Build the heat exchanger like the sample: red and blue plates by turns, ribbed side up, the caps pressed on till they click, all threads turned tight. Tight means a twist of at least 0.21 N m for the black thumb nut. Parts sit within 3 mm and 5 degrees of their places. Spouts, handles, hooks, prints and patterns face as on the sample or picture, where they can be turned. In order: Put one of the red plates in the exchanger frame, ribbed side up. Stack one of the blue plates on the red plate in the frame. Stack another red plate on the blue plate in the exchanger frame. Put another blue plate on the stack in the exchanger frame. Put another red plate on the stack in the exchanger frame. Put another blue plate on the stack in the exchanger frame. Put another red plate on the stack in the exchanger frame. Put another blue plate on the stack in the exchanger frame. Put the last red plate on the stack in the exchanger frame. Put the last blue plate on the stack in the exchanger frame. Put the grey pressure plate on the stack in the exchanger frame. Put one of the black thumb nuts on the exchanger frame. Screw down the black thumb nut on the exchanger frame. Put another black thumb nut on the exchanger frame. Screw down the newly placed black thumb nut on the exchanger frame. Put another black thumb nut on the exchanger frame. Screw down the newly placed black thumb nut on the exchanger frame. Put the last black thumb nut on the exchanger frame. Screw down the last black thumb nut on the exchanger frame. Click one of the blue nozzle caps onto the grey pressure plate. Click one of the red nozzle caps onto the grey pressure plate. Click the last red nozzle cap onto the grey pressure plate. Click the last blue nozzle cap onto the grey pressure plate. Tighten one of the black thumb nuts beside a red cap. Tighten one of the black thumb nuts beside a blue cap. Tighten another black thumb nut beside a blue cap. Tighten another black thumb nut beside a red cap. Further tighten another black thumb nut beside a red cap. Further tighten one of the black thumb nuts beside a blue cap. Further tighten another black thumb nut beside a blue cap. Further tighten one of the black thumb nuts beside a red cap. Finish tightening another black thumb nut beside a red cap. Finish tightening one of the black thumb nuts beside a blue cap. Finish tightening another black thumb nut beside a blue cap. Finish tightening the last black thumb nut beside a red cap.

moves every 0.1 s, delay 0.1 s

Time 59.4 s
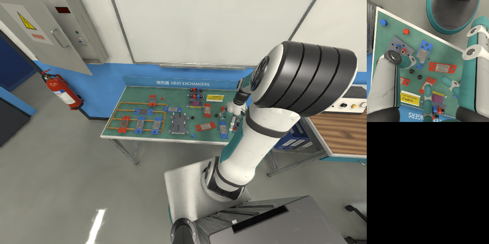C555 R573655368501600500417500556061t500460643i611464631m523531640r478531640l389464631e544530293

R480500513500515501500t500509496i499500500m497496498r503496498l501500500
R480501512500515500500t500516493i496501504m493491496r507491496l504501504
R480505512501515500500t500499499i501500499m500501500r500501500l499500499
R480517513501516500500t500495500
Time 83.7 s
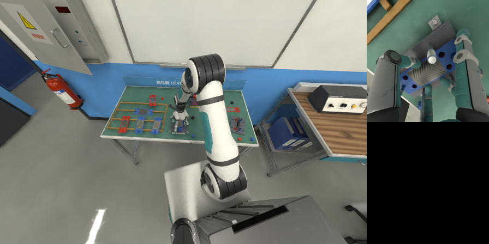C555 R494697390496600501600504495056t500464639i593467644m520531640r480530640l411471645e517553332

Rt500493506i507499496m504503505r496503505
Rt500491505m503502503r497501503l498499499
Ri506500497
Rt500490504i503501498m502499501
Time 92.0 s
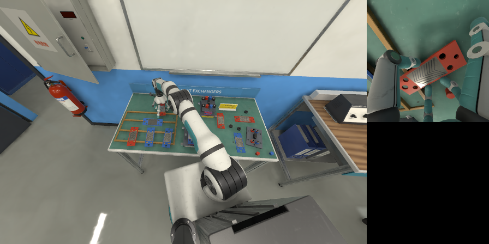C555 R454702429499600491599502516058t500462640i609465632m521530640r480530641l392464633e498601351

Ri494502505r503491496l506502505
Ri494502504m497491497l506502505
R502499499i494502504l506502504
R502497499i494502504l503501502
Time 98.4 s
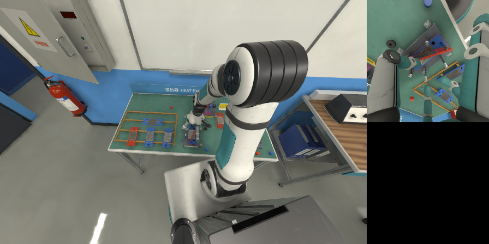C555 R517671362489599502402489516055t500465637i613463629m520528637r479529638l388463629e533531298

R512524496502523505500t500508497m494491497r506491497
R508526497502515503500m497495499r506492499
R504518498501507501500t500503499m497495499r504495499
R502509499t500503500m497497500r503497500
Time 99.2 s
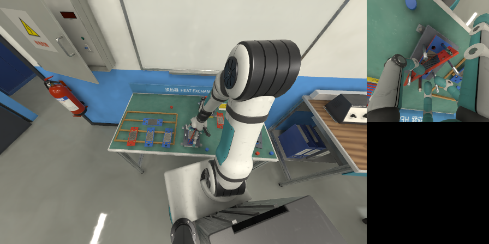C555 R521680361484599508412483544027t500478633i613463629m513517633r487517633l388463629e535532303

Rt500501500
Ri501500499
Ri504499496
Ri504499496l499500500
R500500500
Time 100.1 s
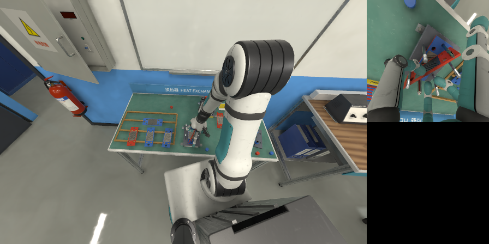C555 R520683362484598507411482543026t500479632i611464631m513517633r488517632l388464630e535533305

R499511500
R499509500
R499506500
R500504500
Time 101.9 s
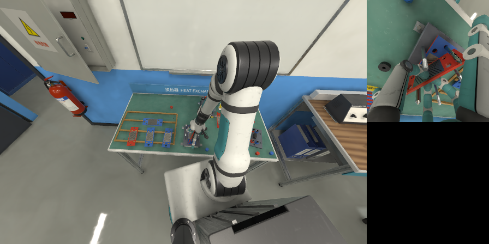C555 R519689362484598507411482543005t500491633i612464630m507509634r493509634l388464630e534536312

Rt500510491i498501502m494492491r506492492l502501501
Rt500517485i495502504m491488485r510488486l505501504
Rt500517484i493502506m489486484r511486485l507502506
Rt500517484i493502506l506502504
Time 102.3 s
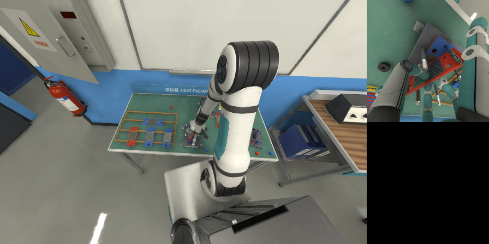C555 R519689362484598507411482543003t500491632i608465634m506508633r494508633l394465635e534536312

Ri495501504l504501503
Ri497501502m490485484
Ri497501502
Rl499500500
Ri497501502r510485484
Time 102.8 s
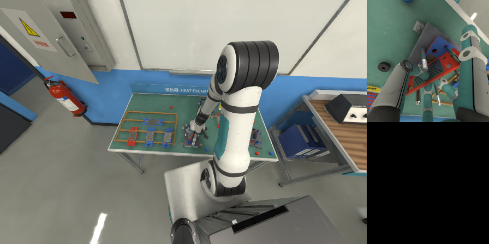C555 R519689362484598507411482543003t500492632i600467640m506508633r494509633l401467640e534536312

hold
Ri497501502l501501501
Rl503501502
R501498499
R502496499t500517485l500499500
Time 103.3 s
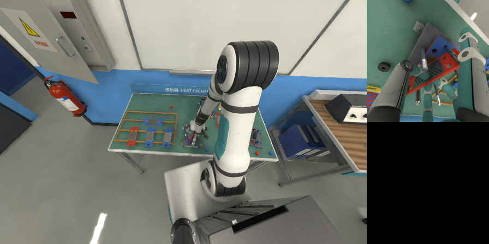C555 R519689362484598507411482543003t500491632i597468642m506508633r494509633l402468641e534536312

R502494499l500500499
R502492499
R502489498
R503486498l504502502
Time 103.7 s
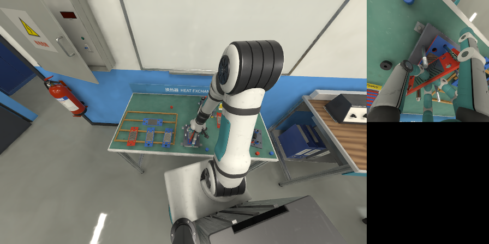C555 R520687362484598507411482543003t500492632i597468642m506508633r494509633l403468641e534535310

R503484498l507502504
R504482498
R504481498
R504480498
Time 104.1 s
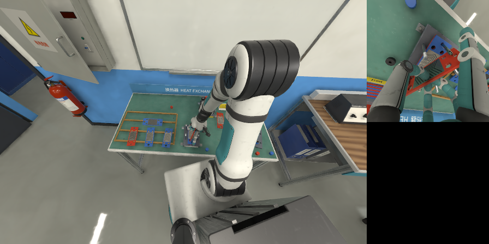C555 R521680361484598507411482543003t500492632i597468642m506509633r494509633l409470645e535532303

R504482498
R504484498
R503490498
Rm491484484r510484483
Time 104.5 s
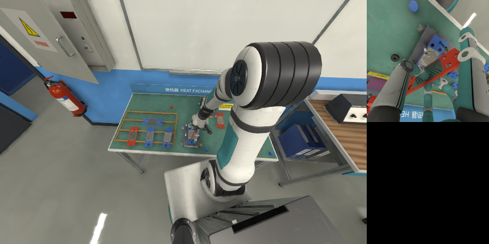C555 R522672361484598508411482542003t500492632i597468642m506508633r494509633l410471645e536530295

hold
hold
R501495499
R501491499
R501488499
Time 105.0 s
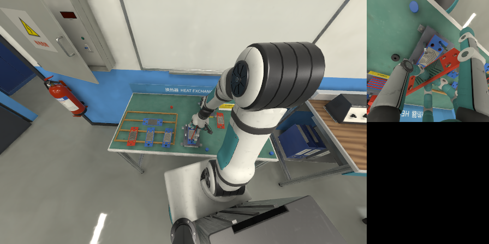C555 R522672361484598507411482543003t500492632i597468642m506508633r494509633l410471645e536530294

R501488501
R500492505
R499497511500499499500
R497499522499498498500
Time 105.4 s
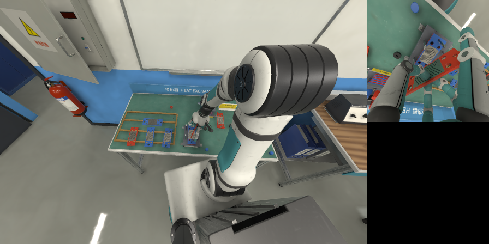C555 R522667362484598507411482543003t500492632i597468642m506508633r494509633l410471645e536529291

R495500531499497497500
R494500537499496497500
R493499540499496497500
R493499541499496497500
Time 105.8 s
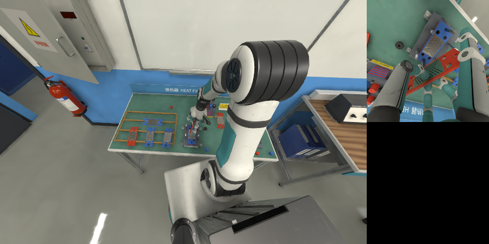C555 R520668374487599505409486539003t500492632i597468642m506508633r494509633l410471645e535532301

R494499540499496497500
R494499539499496497500
R494499539499496497500
R494499540500496497500
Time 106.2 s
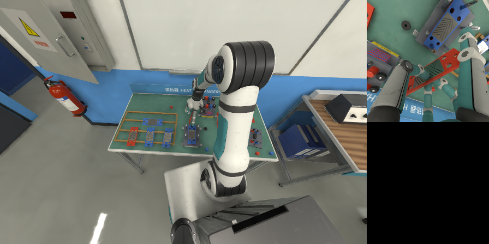C555 R517668391492600502406492534003t500492632i597468642m506508633r494509633l410471645e532538314

R494499540500496497500
R494499538500496497500r510483482
R494500535500496497500
R495505528500497497500
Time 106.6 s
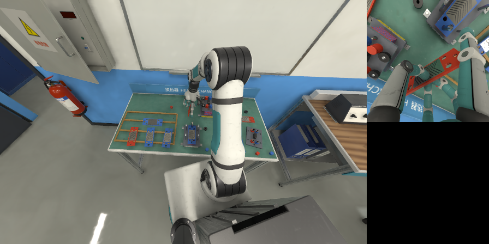C555 R513668411497600500404497527003t500492632i597468642m506508633r494509633l410471645e528548329

R497512520500498498500
R499518511
R500522504
R500524500
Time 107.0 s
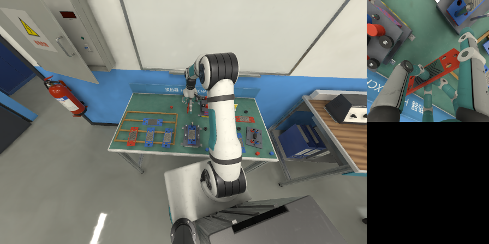C555 R512673418500600500403500524003t500492632i597468642m506508633r494509633l410471645e527553335

R501524499
R501524499
R501524499
R501524499
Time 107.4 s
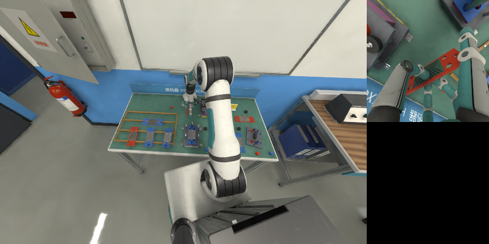C555 R512684419500600500403500524003t500492632i597468642m506508633r494509633l410471645e526558339

R501522499
R501515499
R500509499m492484485
R500506500
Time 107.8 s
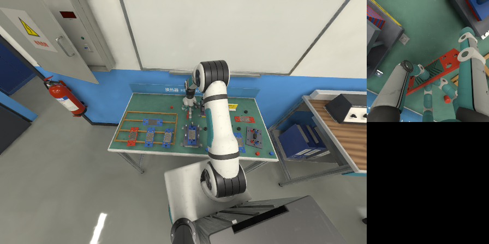C555 R512693418500600500403500524003t500492632i597468642m506508633r494509633l410471645e525563343

R500506499500500499500
R498504500498500493500
R494501501496500486500
R492500501496500482500
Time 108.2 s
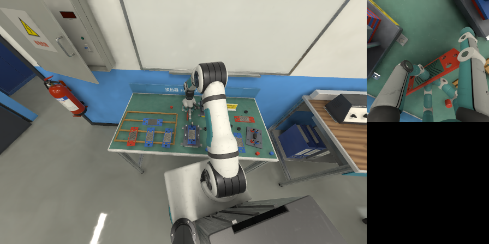C555 R512696419504600499403504524003t500492632i597468642m506508633r494509633l410471645e523566345

R492501501496500481500
R493501501496500482500
R494502501495500482500
R494503501495500482500
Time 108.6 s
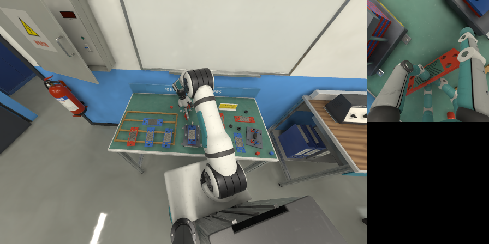C555 R509697419530595492408531523003t500492632i597468642m506508633r494509633l410471645e514574347

R494503501496500483500
R497501501498500489500
hold
hold
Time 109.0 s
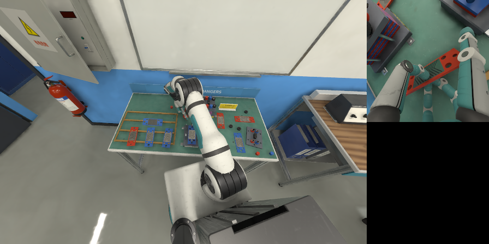C555 R507698420551585487418553521003t500492632i597468642m506508633r494509633l410471645e507586350

hold
Rt500513489m494488489r507486487
Rt500505497m498495497r503495496
Rt500499500m500501500r500501500
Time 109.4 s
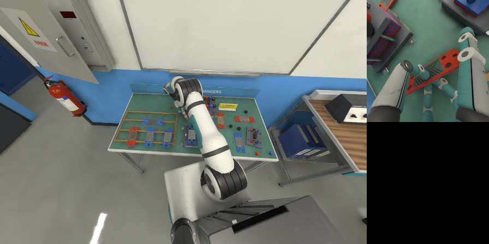C555 R507698420552585487418553521003t500492632i597468642m506508633r494509633l410471645e506586350

R501499499
Rt500499500m500501500r499501500
Rt500499499m500501499r500501499
Rt500497499m501502499r499502499
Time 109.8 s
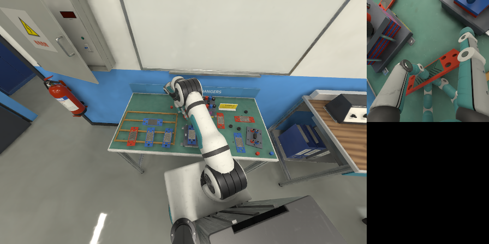C555 R507698420552585487418553521007t500490633i597468642m507510634r493510633l410471645e506586350

Rt500492499i505498496m503505499r497505499l492498496
R501499499t500490500i509497494m505507499r495507500l487496492
Rt500490500i510497493m506507499r494508500l484495489
Rt500494501i510497492l485495489
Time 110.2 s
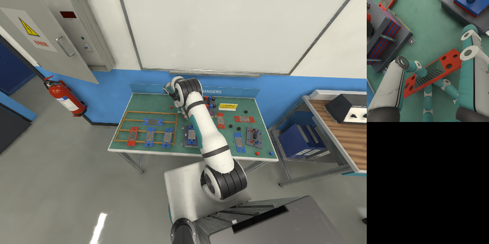C555 R507698420551585487418553521021t500482632i602466638m510515633r489515632l402468641e506586350

Ri507498494l489496491
Rr499500500l493498494
Ri504499496
Rl496499496
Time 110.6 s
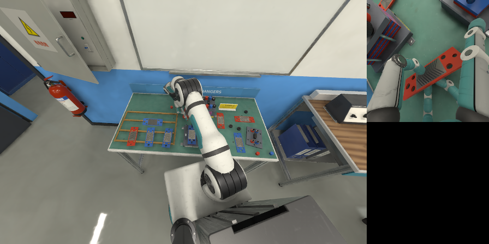C555 R507698420552585487418553521030t500477633i609465633m514519632r486519633l391465632e506586350

Rl496499496
Ri502499498
hold
Rt500498500m501502500r499501500
R501496499t500495500m503504500r497504500
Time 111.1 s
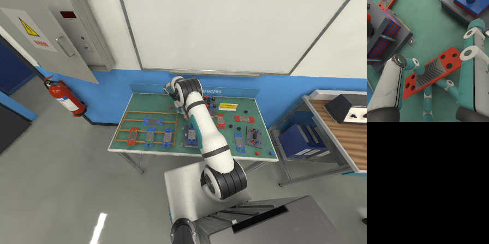C555 R507698420551585487418553521030t500477633i608465634m514519632r486519633l390465632e506586350

R501492499t500493500i504499496m504506500r496506500
R501487499
R501484500i506498494
R501482500
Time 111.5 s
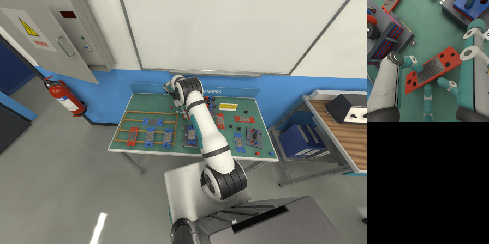C555 R507694420552585487418553521043t500470633i608465634m517524632r482524633l390465632e507584349

R501483499i506498494
R501488499i504499496
hold
Ri504499496
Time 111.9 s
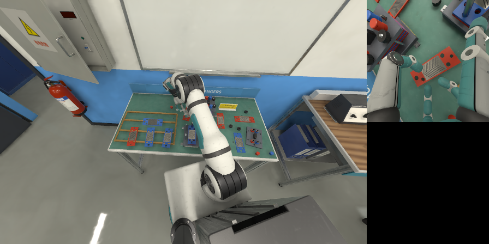C555 R507688420551585487418553521045t500470633i610464632m518525632r482525633l390465632e507580348

hold
Rt500499500i504499496m501501500
R501498500500500502500t500495503m503504503r498503503
R501498500501500505500t500493506m505506508r496506508
R501498499503500509500t500493507r496506507
R500498499504500513500
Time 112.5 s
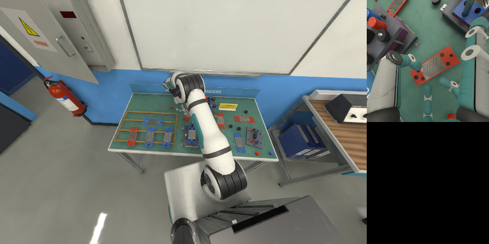C555 R507688420549586487416550521052t500466636i610464632m520528636r480527636l390465632e508579348

R500497500504500516500t500497502
R500497500504500517500t500498501
R500497499504500517500t500500499
R500498499504500516500t500501500
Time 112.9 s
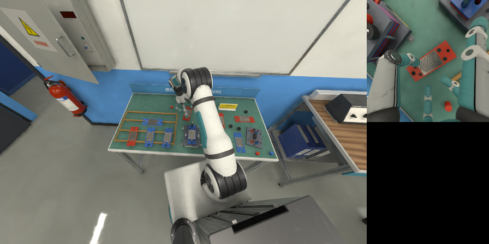C555 R506688420529595493407530523061t500461641i610464632m523531640r478531640l390465632e514570345

R500498500504500516500
R500498500504500515500
R501498500503500511500
R501498499502500507500
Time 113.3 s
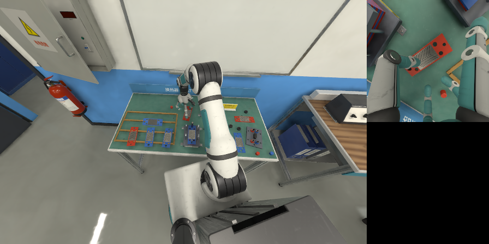C555 R505688420506600499403506524061t500462641i610464632m523531640r478531640l390465632e520563342

hold
hold
hold
hold
hold
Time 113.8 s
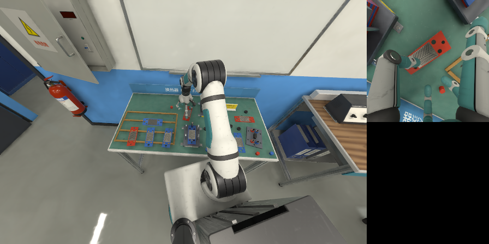C555 R504687420500600500403500525060t500462641i610464632m523531640r478531640l390465632e522562341

R500500499
hold
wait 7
R501494499
R501491499
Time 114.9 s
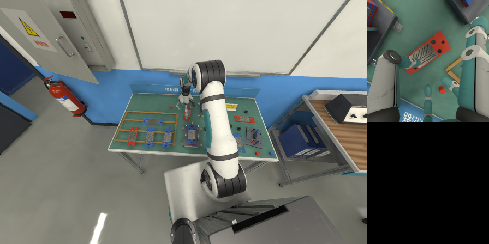C555 R504688420500600500403500525060t500462641i610464632m523531640r478531640l390465632e522562342

R506496498499499500500
R511506497
R512518497
R509525497
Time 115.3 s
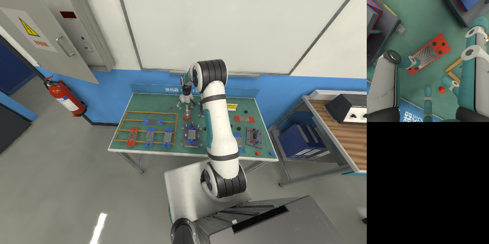C555 R506687420500600499403500524060t500462641i610464632m523531640r478531640l390465632e523562341

R505522498
R502513499
R501505499
hold
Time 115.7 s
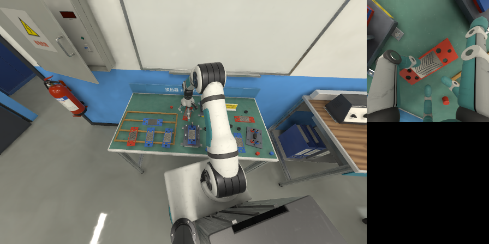C555 R509696419500600499403500524060t500462641i610464632m523531640r478531640l390465632e523566344

hold
hold
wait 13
R501506500500499500500
R501513500
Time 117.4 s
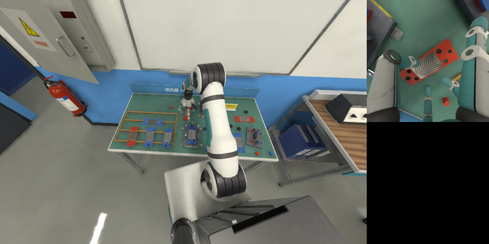C555 R509697419500600499403500524060t500462641i610464632m523531640r478531640l390465632e523566345

R501514500
R500511500501500500500
R501509499
R501506498
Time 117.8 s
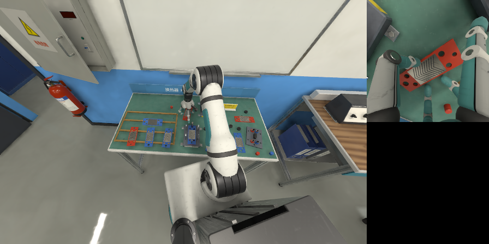C555 R509703419500600500403500523060t500462641i610464632m523531640r478531640l390465632e523569347

R501503499
R500503499
hold
hold
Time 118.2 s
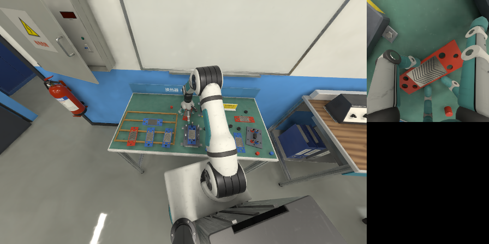C555 R509704420501600500403501523061t500462640i610464632m523531640r478531640l390465632e523570348

Ri503499497r502497496l497499497
Rr503496494
hold
R501502499t500504498i502499498m498498499r500498500
Rt500506498i501500499m497497499r500498502l499499499
Rt500506497i499500500m497496498r501498501l500499500
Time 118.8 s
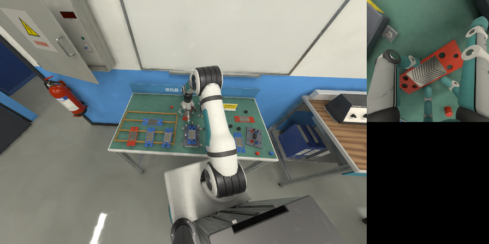C555 R509704420501600500403501523058t500462640i610464632m523530640r480528635l390465632e523570348

Ri499500501r501498500l501500501
hold
hold
R501501499t500503498i500500499m497495497r501499499l501501501
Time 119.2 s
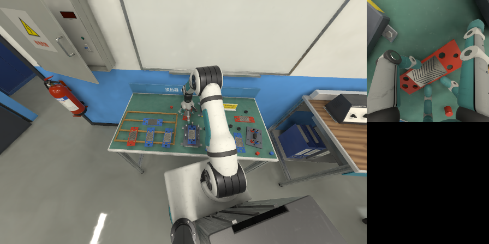C555 R509704420500600500403500523053t500466637i608465634m521530639r481526636l391464632e523570348

Rt500504498i499500501r501498499l502501502
R501500499t500505498i498501501m497494497l502501502
R501498499t500506497i495502504m496493496r502497498l502501502
R501497499t500507497i497501502m496492496l502501502
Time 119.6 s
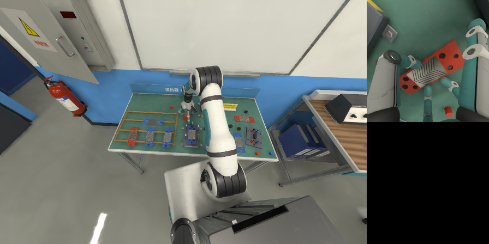C555 R509704420500600500403500523052t500465637i608465633m521531639r482525635l392465634e523570348

R500494499t500508494m495490493r503496496l502501502
R500491499t500509493i503499498l502500502
R501488499t500509493i503499498m494490493r502497497
R501485499t500505495i502499498m496495495r503496497l502500501
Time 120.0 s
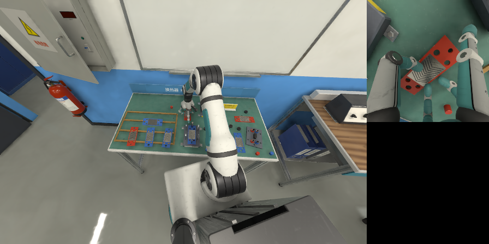C555 R509702419500600500403500523039t500472632i601467639m517523634r485521631l395466636e523569347

R501487499t500493503i511497491m499500501r499501502l491497492
Rt500495504i510497491m499498502r501499503
Rt500499503m499498502r501499503
Rt500502501m498496501r502497501
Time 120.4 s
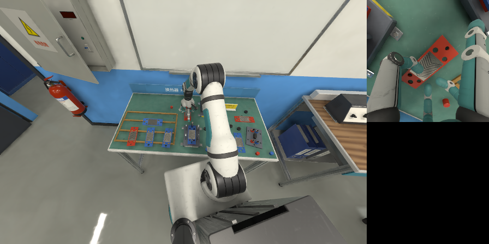C555 R509698419500600500403500523037t500471632i610465632m515520632r485520632l390464632e523566345

Rt500503500m497496500r503496500l499500499
R501498499t500505500m497496500r503496500
Rt500505500m497496500r503496500
Rt500505500m497496500r503496500
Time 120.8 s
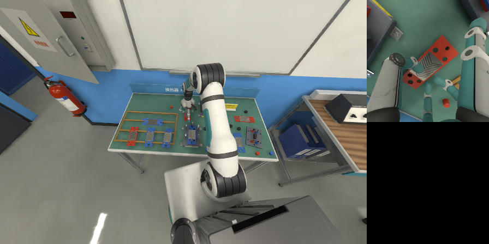C555 R509698419500600500403500523028t500474633i609465633m512516633r488516633l387463629e523566345

Rt500505500m497496500r503496500
Rt500505500m497496500r503496500
Rt500505500m497496500r503495500
Rt500505500m497496500r503495500
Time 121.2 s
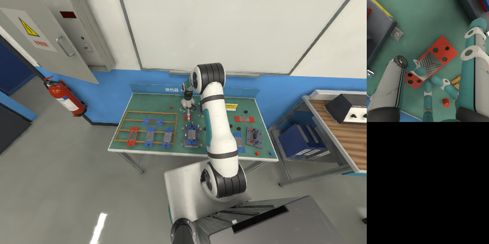C555 R509697419500600500403500523016t500481633i609465633m509512633r492512633l387463629e523566345

Rt500505500m497495500r503495500
Rt500505500m496495500r504495500
Rt500505500m495495501r505495501
Rt500505500m495496501
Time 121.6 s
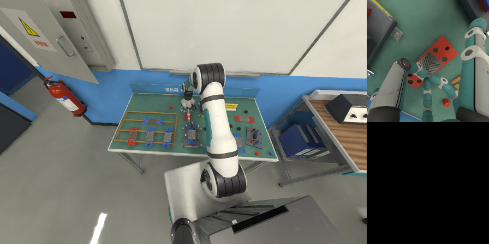C555 R509697419500600500403500523005t500487633i609465633m507507634r493507634l387463629e523566345

Rt500499500i502499498m501504498r499505498
R500497499t500494500m504509499r497508496
R500496499t500490500m505511497r494512500
Rt500489500i504499496m506511498r494511499
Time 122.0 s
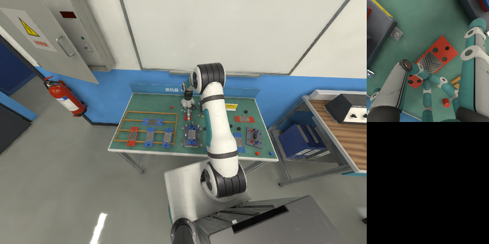C555 R509697419500600500403500523006t500488633i609465633m507508634r493508634l387463629e523566345

R501498500t500489500m507510498r493510499
Rt500489500m507510500r493509499
R501499499t500489501i502499498m507510502r493510501
Rt500489506m507510506r493510506
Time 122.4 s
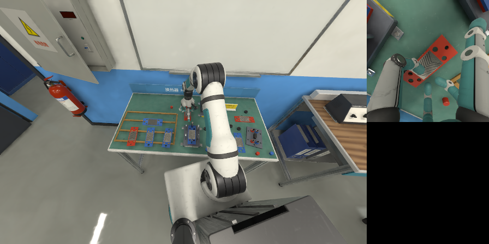C555 R509696419500600500403500523034t500475633i609465633m515520632r485520632l387463629e523566345

Rt500491507m506508507r494508507
Ri504499496
hold
Rt500499501
